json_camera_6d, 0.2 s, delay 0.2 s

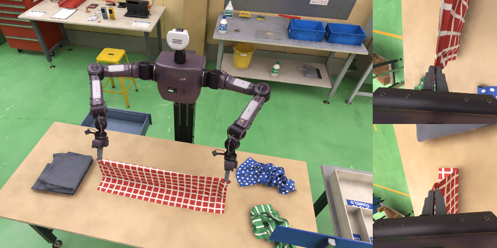R -514 200 1494, -11 97 22, 15 -20 97, 2. L 222 309 1399, -12 97 22, 13 -21 97, 3. Base. Camera 2217, 1 -70 -72
{"right": {"position": [-0.514, 0.200, 1.494], "rotation": [-0.982, -0.143, 0.126, 0.154, -0.204, 0.967], "gripper": 0.002}, "left": {"position": [0.222, 0.309, 1.399], "rotation": [-0.985, -0.143, 0.098, 0.127, -0.208, 0.970], "gripper": 0.003}, "base": [0.000, 0.000, 0.000]}

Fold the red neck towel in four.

{"right": {"position": [-0.505, 0.193, 1.564], "rotation": [-0.980, -0.146, 0.132, 0.169, -0.272, 0.947], "gripper": 0.000}, "left": {"position": [0.233, 0.302, 1.469], "rotation": [-0.986, -0.138, 0.093, 0.129, -0.278, 0.952], "gripper": 0.000}, "base": [0.000, 0.000, 0.000]}
